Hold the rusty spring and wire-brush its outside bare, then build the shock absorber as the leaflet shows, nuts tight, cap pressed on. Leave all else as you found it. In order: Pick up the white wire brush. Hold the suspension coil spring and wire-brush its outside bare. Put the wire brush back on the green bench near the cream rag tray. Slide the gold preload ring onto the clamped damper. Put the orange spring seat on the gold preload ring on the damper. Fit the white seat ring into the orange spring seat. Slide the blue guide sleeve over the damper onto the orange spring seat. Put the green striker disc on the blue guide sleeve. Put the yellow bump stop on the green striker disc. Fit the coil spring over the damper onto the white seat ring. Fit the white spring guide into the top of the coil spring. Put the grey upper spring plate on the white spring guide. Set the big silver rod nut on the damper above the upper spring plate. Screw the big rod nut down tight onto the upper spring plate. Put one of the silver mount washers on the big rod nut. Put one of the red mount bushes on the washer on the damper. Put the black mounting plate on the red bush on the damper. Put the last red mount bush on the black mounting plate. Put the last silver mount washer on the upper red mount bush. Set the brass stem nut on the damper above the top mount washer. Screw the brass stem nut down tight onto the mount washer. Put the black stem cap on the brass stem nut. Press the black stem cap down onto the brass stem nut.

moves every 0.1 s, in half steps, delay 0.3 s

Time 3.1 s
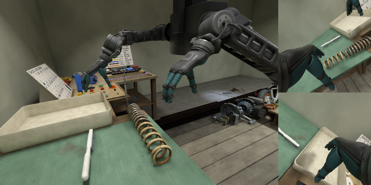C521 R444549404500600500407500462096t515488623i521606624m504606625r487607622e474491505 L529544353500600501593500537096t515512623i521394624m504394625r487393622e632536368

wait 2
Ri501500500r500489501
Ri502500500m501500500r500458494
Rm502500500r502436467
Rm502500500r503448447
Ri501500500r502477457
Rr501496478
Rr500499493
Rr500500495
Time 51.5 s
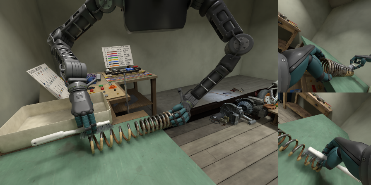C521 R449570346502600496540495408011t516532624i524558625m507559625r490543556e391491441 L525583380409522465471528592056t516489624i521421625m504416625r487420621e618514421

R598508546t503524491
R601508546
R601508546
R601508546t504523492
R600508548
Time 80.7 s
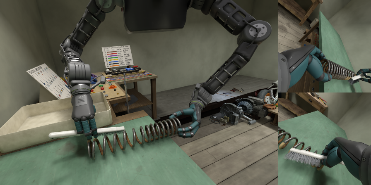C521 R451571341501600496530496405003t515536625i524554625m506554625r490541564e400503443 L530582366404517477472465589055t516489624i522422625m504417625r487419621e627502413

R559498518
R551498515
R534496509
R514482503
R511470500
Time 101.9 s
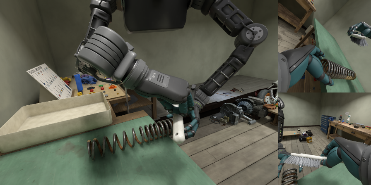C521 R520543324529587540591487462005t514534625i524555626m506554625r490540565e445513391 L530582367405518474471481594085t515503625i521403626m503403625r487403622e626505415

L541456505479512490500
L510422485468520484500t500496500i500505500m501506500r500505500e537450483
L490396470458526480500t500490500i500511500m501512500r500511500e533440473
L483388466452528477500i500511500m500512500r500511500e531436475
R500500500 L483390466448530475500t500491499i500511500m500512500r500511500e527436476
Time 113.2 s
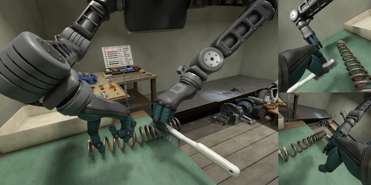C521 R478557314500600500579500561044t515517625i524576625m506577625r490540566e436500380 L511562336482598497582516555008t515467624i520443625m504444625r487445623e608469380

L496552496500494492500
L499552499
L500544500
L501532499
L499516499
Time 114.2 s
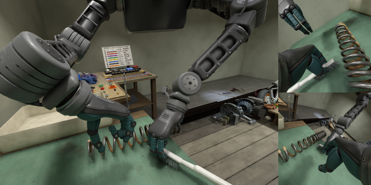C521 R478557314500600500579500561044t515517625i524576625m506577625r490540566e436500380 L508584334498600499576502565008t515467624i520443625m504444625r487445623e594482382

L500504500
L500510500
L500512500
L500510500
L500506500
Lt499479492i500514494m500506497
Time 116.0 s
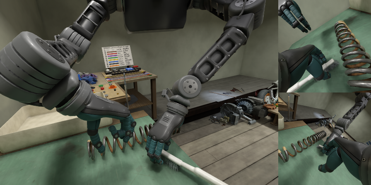C521 R478556314500600500579500561044t515517625i524576625m506577625r490540566e436500380 L508586334498600499576502565045t515484625i521424625m504424625r487426622e593484383

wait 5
L500498500
L500484500
L500468500
L500448500
R503500500 L504436501t500506500i500494500m500494500r500494500
R511506503 L520436512500498506500t500517500i500482500m500482500r500482500
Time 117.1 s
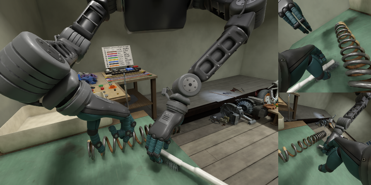C521 R478556314500600500579500561044t515517625i524576625m506577625r490540566e436500380 L508583334498600499576502565044t515483625i521424625m504424625r487423621e594482382

R527512510500498500500 L541446524500494511500t500519500i500481500m500481500r500482500
R553526523500494500500 L573464543498488521500r500487500
R577536531500492500500 L598480558497486528500
R596542538500492500500 L614490568495484532500r500498500e650566633
R600544539500490500500 L614492568497484534500e631574665
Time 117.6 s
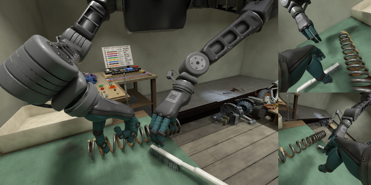C521 R484559316500600500578500562044t515517625i524576625m506577625r490540566e439502380 L516567339489599498572509569080t515500625i521405626m504405625r487405622e614478386

R587540538500490500500 L608496565495484532500e603554665
R575534531500492500500 L600496559494484531500e575532654
R555526522 L584494555495484532500e552524645
R535516513500498500500 L574496553497484531500
R520510509500498500500 L567498552497484531500
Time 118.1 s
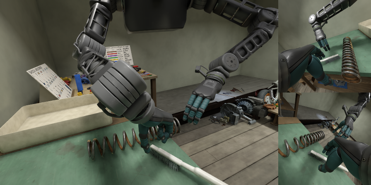C521 R506569325499600500573500568044t515517625i524576625m506577625r490540566e449506382 L542564354464593491557530577084t515503625i521404625m504404625r487403622e642490417

R513506504 L560500550495484535500
R507502501 L548502549494482540500e499510596
R501500501 L536506548494478545500e492510575
L510520535492474549500e468538556
L476542524492472555500e436572540
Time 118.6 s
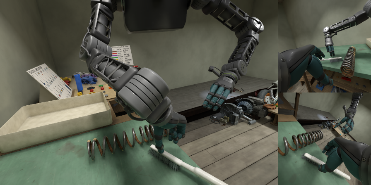C521 R514573328499600500572500570044t515517625i524576625m506577625r490540566e455508382 L560562369437575479530548582084t515503625i521404625m504404625r487403622e650495456

L439562512492470558500e401600522
L417574503492470558500
L408574495494474551500
L410568491495478544500
L432550491495484532500
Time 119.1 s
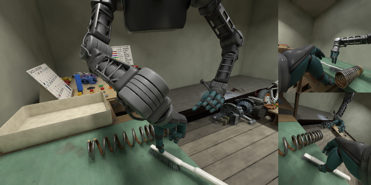C521 R514573328499600500572500569044t515517625i524576625m506577625r490540566e455507382 L551572373417535456481557580084t515503625i521404625m504404625r487403622e630514465

L455534497497490520500e430528465
L480518497500494508500e471510476
hold
hold
hold
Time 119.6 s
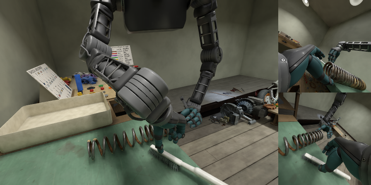C521 R514573328499600500572500569044t515517625i524576625m506577625r490540566e455508382 L535583371418510444456551574084t515503625i521404625m504404625r487403622e605527457

hold
R500510500500498500500
R499522501
R499534501500496500500
R497540500
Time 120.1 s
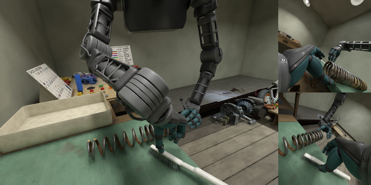C521 R514574328499600500572500570044t515517625i524576625m506577625r490540566e455508382 L535583371418511443456551574084t515503625i521404625m504404625r487403622e605527457

R499540499
R500538500
R500532500
R500524500t500506500i500494500m500494500
R500512500t500512500i500488500m500488500
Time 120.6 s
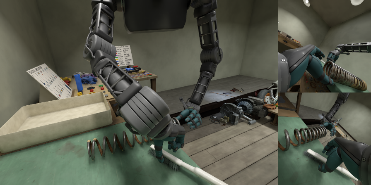C521 R514584328500600500570500571044t515517625i524576625m506577625r490540566e460507381 L535583371418511443456551574084t515503625i521404625m504404625r487403622e605527457

Rt500512500i500488500m500488500
Rt500512500i500487500m500488500
Rt500510500i500494500m500495500
Rt500504500i500494500m500495500
Rt500506497i499496498m500497498
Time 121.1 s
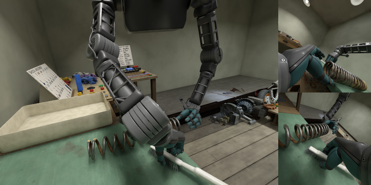C521 R514587328499600500570500571019t515529625i524563626m506564625r490540566e462506381 L535583371418511444456551574084t515503625i521404625m504404625r487403622e605527457

Rt502520492i498489496m500490495r500501498
Rt504532485i497484493m499485492r500500497
Rt504534484i497483493m499485492r500500497
Rt504535483i497482492m499484492r500500497
Ri497481492r500500497
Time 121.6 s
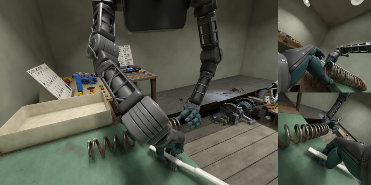C521 R514587328499600500570500571011t515533624i523560625m506560625r490541564e462507381 L535583371418511444456551574084t515503625i521404625m504404625r487403622e605527457

R500498500
R500486500t504533484r500501497
R500468500t504532484i498482492
R500448500t504531486i498483493m498485493r500501497
R501436501500502500500
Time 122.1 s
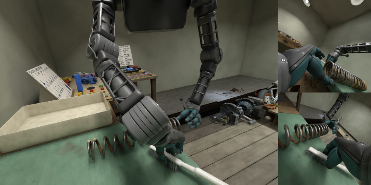C521 R514586328499600500570500571011t515534624i522560625m507560624r490541560e461507381 L535583371418511444456551574084t515503625i521404625m504404625r487403622e605527457

R500434503501510499500t504529486i498484493r500501498e457504508
R499440507501522499500
R497460514501534499500t504528488i498484494m499487494r500501499
R500480520500544497500i497485494
R501492521499550499500t504529487m500486493
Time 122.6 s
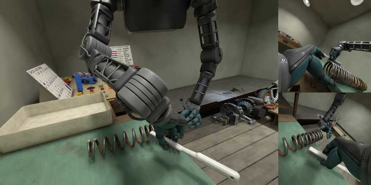C521 R514570329500600500576500565011t515534624i524559625m506560625r490542556e451509384 L535583371418511444456551574084t515503625i521404625m504404625r487403622e605527457

R498494518499550499500
R498494518500550497500
R497496520500550497500
R498496521500550500500
R500494520500550500500
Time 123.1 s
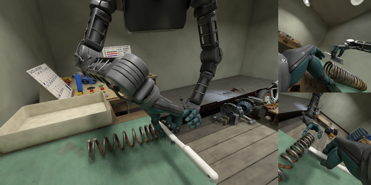C521 R514567333501600499595499530011t516534624i523560625m507560625r490543556e442515394 L535583371418511444456551574084t515503625i521404625m504404625r487403622e605527457

R498494518499550499500 L500500500
R498496518499550499500t503528488
R498496521499550499500
R500494520500550497500e504518564
R500494520500550497500e513520565
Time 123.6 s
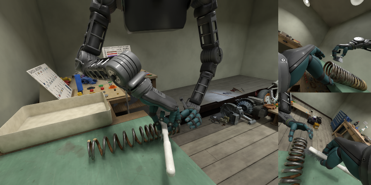C521 R513565339501600498598498479011t516534624i524560625m507560625r490543556e434521412 L535583371418511444456551574084t515503625i521404625m504404625r487403622e605527457

R500494520500550500500
R500494520500550500500
R500494520499550499500
R500494520499550499500
R498494518500550500500
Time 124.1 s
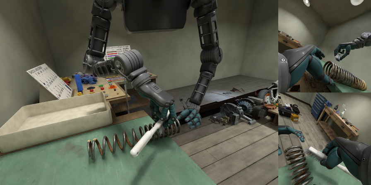C521 R513563345502600498577497436011t516534624i524560625m507560625r490543556e437526430 L535583371418511444456551574084t515503625i521404625m504404625r487403622e605527457

R498496518500548500500e532506547
R498496518499544501500e511500528
R498496513499532501500e501500513
R500496506500520500500e501500504
R500498503500510500500
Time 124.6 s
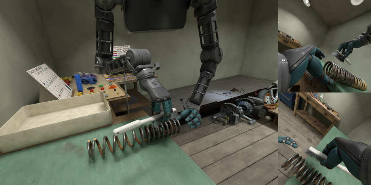C521 R512562350501600496541496409011t516534624i524560625m507560625r490543556e445528443 L535583371418511444456551574084t515503625i521404625m504404625r487403622e605527457

hold
hold
hold
R503500494t503525490i498486495m498487494 L490500496
R504498490t502522491i498487495m498489494 L480500494
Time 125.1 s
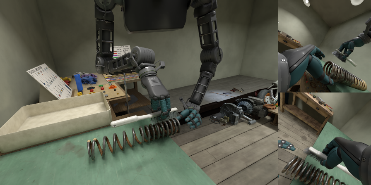C521 R512562351501600496532496405011t516534624i524560625m507560625r490543556e446528444 L535583371418511444456551574084t515503625i521404625m504404625r487403622e605527457

R503498489t502520493i498489496m498490495 L470500490
R503498489t502518493i498490496m499491496 L466500488
Rt502517494m500492497 L469498488
Ri499491497m500493497 L476498490
Rt501516495 L487500496
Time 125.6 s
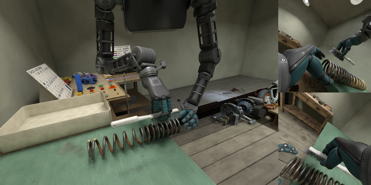C521 R513562349501600496532496405011t516533624i524560625m506560624r490543556e447529443 L530583369418511444456551574084t515503625i521404625m504404625r487403622e603528455

hold
Rt501515495
Lt500489500i500512500m500512500r500512500
Ri498492497
Rt502515495 Lt500489500i500511500m500512500r500512500
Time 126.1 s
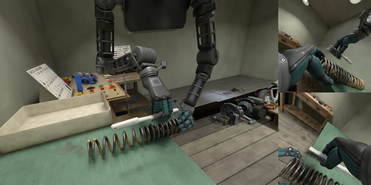C521 R513561348501600496532496405012t515533624i524559625m506560625r490543556e447529442 L526583368418511444456551574084t515503625i521404625m504404625r487403622e599528454

Lt500490500i500511500m500511500r500511500
Lt500490500i500505500m500499500r500499500
Lt500498500i500501500m500500499r501500500
Lt500491499i500502499m500501499r500501500
Lt501486499i500508499m501506499
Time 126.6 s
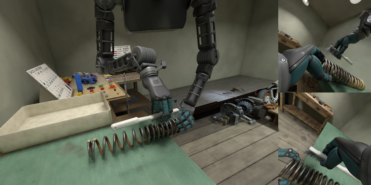C521 R513561348501600496532496405012t515533624i523560625m506560625r490543556e447529442 L526582367418511443456551574059t515491625i521418626m504417626r487417622e599528454

Lt501485498i500510499
Lt501483498i499512499m500509499
L500500500503500500500
L500500497506498503500t500484498i499512499r501504499
L500500494514498506500
L502500490524498510500
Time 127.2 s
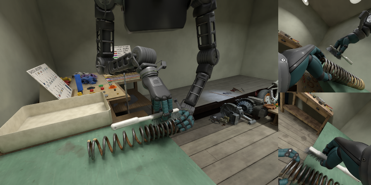C521 R513561348501600496532496405012t515533624i523560625m506560625r490543556e447529442 L526583368418511444456551574056t515488624i521418625m504417625r487415622e600528454

L504500487531498514500
L506500486534498515500
L506500489528498512500
L504500493520498509500
L501502496513498504500r500504500
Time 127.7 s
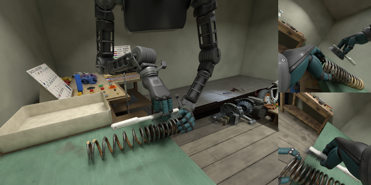C521 R513562348501600496532496405012t515533624i523560625m506560625r490543556e447529442 L527582366416516447453529583054t516488624i521419625m504418625r488416621e604527458

L501502499
Rt501515495
hold
hold
R482502496t502525490i498487495m499488494r500500501
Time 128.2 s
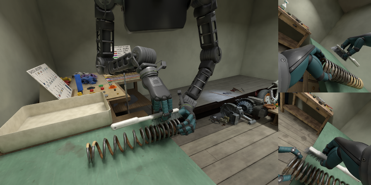C521 R513561348501600496532496405012t515533624i523560625m506560625r490543556e447529442 L527582365416518449452519586053t516488624i521420625m504419625r488417621e606527460

R459504492t504537481i497480491m499482490
R431506489t505538480
R411508486500498500500t505538480i496479491m500482490r500500499
R400508483 Lt498484498m501505499
R398508482500498500500t504536481m502483491
R398510482t503535483i501476490m504487494
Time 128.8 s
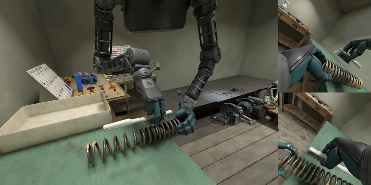C521 R502563347501600496533496406010t515534624i525559625m504559624r490543557e437526443 L527582365416518449452519586053t517488624i521420625m504419625r488418621e606527460

R398510482t501534483i502475489
R403512483
R412514485500498500500t499533485i495482493
R441522491t501529488i493490496m502487493 Lt497484498
R470526495t503525490i494493497m502488494
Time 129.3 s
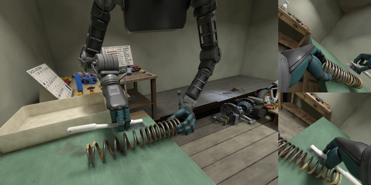C521 R477565342501600496534496406010t517534624i525559625m503558624r490543556e422520445 L527582365416518449452519586053t517488624i521420625m504419625r488418621e606527460

R483518494t504521492m501489494
R475508491t504520493m500490495
R455506485t504522492
R444504482t504527489i498488495m500488495
R451504484t504530488i498487495m499488495
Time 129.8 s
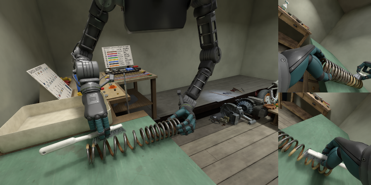C521 R462569339501600496535495406011t513533624i523558625m506560624r490543556e413514444 L527582365416518449452519585053t516488624i521420625m504419625r488418621e605527460

R468504490t505531486i498486494m498487494
R494504500
R518504510t505531487
R544504519
R559506523
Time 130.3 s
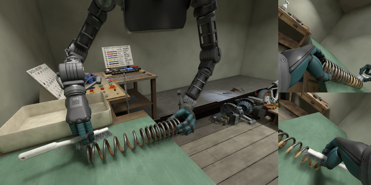C521 R451569335501600496535496406010t513533624i524557625m506559624r490543556e408511442 L527582365416518449452519585053t516488624i521420625m504419625r488418621e606527460

R555506522t505530488i497487495m501488495 Lt496484498
R537504517
R510504507t505528488i497488495m500489495
R484506496
R458506485t504525490i497489496m499489496
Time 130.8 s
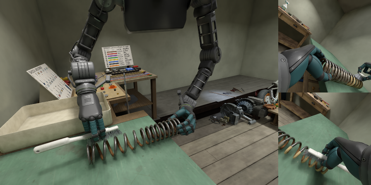C521 R462569339501600495535495406010t514533624i525557625m506559624r490543556e413515445 L527582365416518448452519585053t516488624i521420625m504419625r488418621e606527460

R442504481m500490496
R449504485t504526489i497488495
R466504491t504526490
R494504500
R518504507
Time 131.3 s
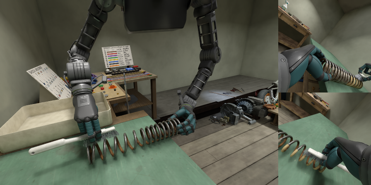C521 R454569336501600496535495406011t514533624i524558625m506559624r490543556e408511443 L527582365416518448451519585053t515488624i521420625m504419625r488417621e606527460

R545504517
R561506525
R553506523
R537502517
R521488510t505527489
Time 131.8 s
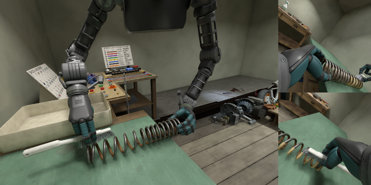C521 R457569337501600496535496406011t514533624i523558625m507559624r490543556e411513444 L527582365416518448451519585053t515488624i521420625m504419625r488417621e606527460

R516474504
R540472506
R573480512 Lt498484498i500509499
R599488518
R603490520
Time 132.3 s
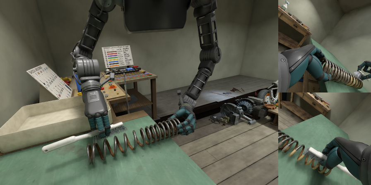C521 R465566340501600496535496406011t515533624i524558625m507559624r490543556e415516444 L527582365416518448451519585053t515488624i521420625m504419625r488417621e606527460

R603492520
R603492520 L503502500
R604492518
R599492518
R578494514
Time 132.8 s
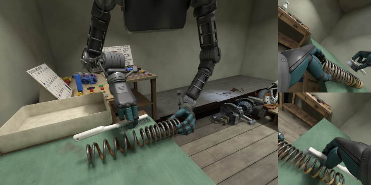C521 R491563345501600496535496406011t515533624i524558625m507559624r490543556e432525443 L527582365416518448451519585053t515488624i522420625m504419625r488417621e605527460

R552496510 Lt499484499
R525498506
R508500503
hold
hold
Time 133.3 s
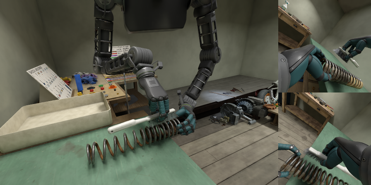C521 R512561348501600496535496406011t515533624i524558625m507559624r490543556e445528441 L527582365416518448451519585053t515488624i522420625m504419625r488417621e606527460

R503500494 L503502497504498501500
R506500486500498500500 L504502496510498504500
R510500476 L506502492520500509500
R513500470 L507502487530500510500
R513502473e506500472 L509502486537498512500
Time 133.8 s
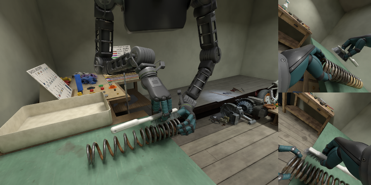C521 R513562347501600496535496407011t515533624i524558625m507559624r490543556e445529440 L527582364416518449451515586053t515488625i522420625m504419625r488417621e606527461

R509500483500498500500e496498473 L509504486539498515500
R503500492e493498484 L506502486538500516500
L503500486537500515500
L503500486535500516500e365508571
L506502489535500516500e352502552
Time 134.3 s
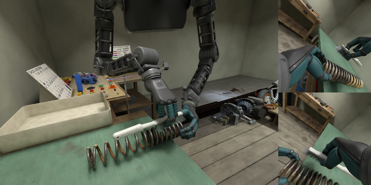C521 R515562342501600496536496407011t515533624i524558625m507559624r490543556e446529433 L529582361413523456452481585053t515488625i522420625m505419625r488417621e604526467

L509506489538498513500t501483498e387496519
L509506489538498513500e436498495
L509506492531500512500e476502484
L506504494521500507500e494504486
L504502499514500503500t499490499i499505500m500503499r500502500e503502492
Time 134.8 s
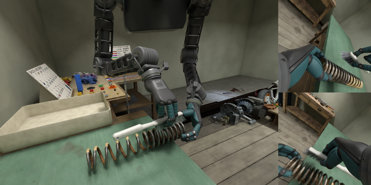C521 R515562341501600496536496407011t515533624i524558625m507559624r490543556e446529433 L530582357410524463457447573053t516488625i522420625m504419625r488418621e576527477

Rt506527489 L503500500t499498500i500501500m500501500r501500500
Lt499502500i500499500m500498500r500498500
Lt499504500i500497500m500496500r500496500
Lt498508500i500492500m500492500r500492500
Lt498516499i500484500m500484499r500487500
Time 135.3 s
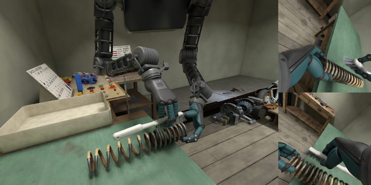C521 R515562341501600496536496407011t516533624i524559625m507559624r490543556e446529433 L531583356409524466459437566056t517489625i522418625m504418626r488417622e575527474

Rt503526489m499491496 Lt499512500i500487500m500488500
Lt499506500i499493500m500494500
hold
Lt500499500
Li500501500
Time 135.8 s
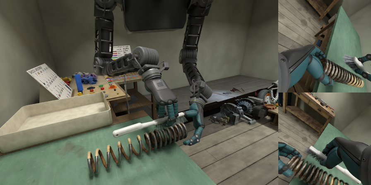C521 R515562342501600496536496407010t516533624i524559625m506559624r490543556e446529433 L531583356409524466459438566086t515504625i522403625m504403625r488403622e576527475

hold
L500500500497500500500
L500500500493500499500
L500500500486500494500e534502503
L499500501473500490500
R500500500 L500500503461502485500
L497498503449500480500
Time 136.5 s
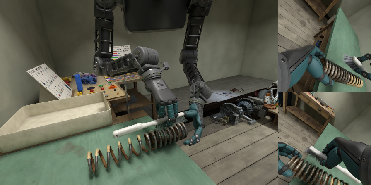C521 R515562342501600496536496407010t516533624i524559625m506559624r490543556e446529433 L531582356409524465458441569084t515503625i521404625m504404626r488403622e576527475

L500500503439500472500e619494439
L504504507432500471500
L504502507428500472500
L499500507431502475500
L493498507438502477500
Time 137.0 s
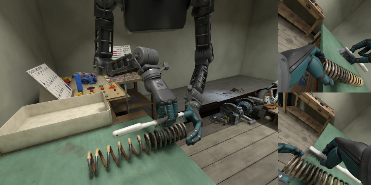C521 R515562341501600496536496407010t516533624i524559625m506559624r490543556e446529433 L531583357414523454451492587084t515503625i521404625m504404626r488403622e603527464

Rt502526489 L497496506451502481500
L499498504463502485500e483504460
L499500501475500491500
L499500499486500497500
L499500501496500499500e500500489
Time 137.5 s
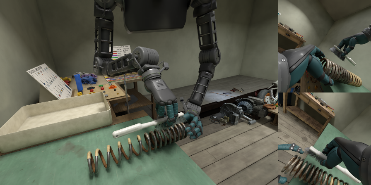C521 R515562342501600496536496407010t516533624i524559625m506559625r490543556e446529433 L531583359417514445456546577084t515503625i521404625m504404626r488403622e601528451

hold
hold
hold
R503498494t502524490i498487495m499491496 L496500501
R507498487500498500500t502522492i498488496m499492497 L493500501t500495500i500506500m500505500r500506500
